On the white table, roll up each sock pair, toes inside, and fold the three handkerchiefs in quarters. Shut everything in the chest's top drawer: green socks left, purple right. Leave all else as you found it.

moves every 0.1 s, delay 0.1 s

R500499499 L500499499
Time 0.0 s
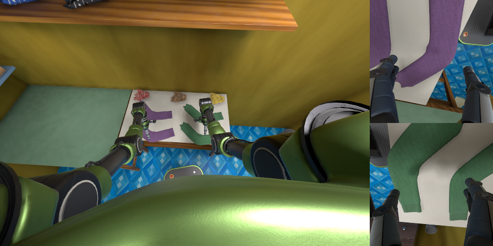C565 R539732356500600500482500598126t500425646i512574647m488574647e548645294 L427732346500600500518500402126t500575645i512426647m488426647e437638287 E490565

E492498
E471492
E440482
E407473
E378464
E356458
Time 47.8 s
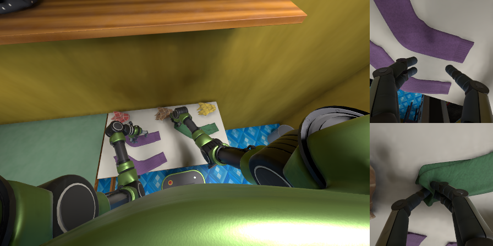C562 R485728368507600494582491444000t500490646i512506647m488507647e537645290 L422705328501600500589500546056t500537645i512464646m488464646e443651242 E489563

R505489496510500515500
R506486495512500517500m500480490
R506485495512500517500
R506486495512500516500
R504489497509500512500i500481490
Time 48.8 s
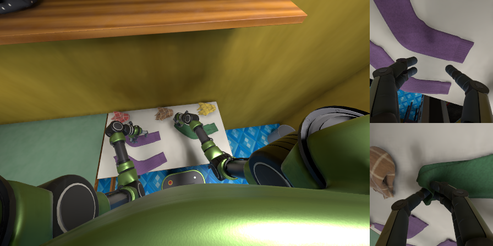C562 R487722367480597513580524445000t500490646i512505647m488506647e547650273 L422705328501600500589500546056t500537645i512464646m488464646e443651242 E489563

R503499499502500503500
R505499498504500506500
R508499498507500510500
R509499497509500513500
R511499496511500516500
R512500496512501517500
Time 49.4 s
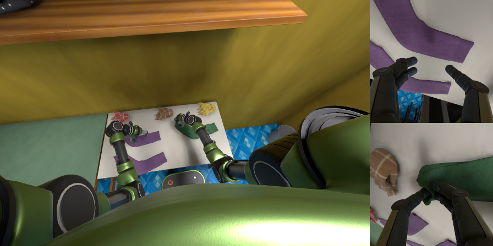C562 R489721366470593520577536447000t500490646i512505647m488506647e550651268 L422705328501600500589500546056t500537645i512464646m488464646e443651242 E489563

R512501495512501517500
R512501496513501517500
R511502495513500518500
R511504495513500518500
R511507494513500518500
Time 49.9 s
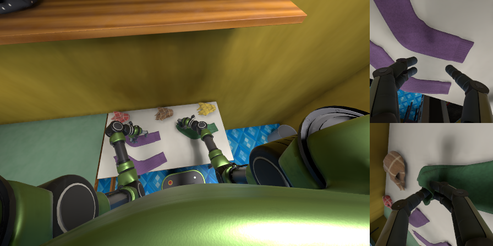C562 R492722365449579534565561455000t500490646i512505646m488505646e553652263 L422705329501600500589500546056t500537645i512464646m488464646e443651243 E489563

R510508494512501517500
R509508495511501515500
R507506496509501512500
R505504497
hold
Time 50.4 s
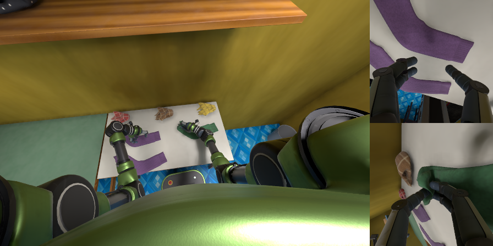C562 R495725363434561545550580465000t500490646i512505646m488505646e553651266 L422705329500600500589500546056t500537645i512464646m488464646e443651243 E489563

hold
hold
hold
R504499496
R508499493
R511500490
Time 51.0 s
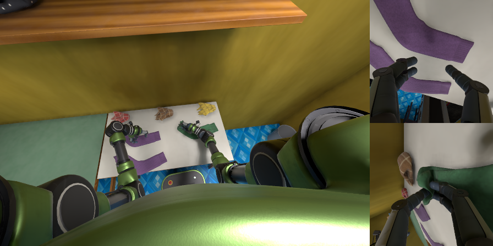C562 R497725362433559546549581466000t500490646i512505646m488505646e553651265 L422705328501600500589500546056t500537645i512464646m488464646e443651242 E489563

R513500489
R513500489
R513500489
R509499493
hold
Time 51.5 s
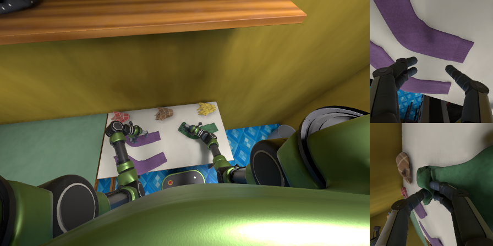C562 R502725359433559546548581466000t500490646i512505646m488505646e553652261 L422705329501600500589500546056t500537645i512464646m488464646e443651243 E489563

hold
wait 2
R501498498499500498500t500523487i500485492m500486492
R502496498498500496500t500506495i500501498m500501498
R503494498495500493500t500486499i500519500m500519500
R503492498493500490500t500478500i500520501m500520501
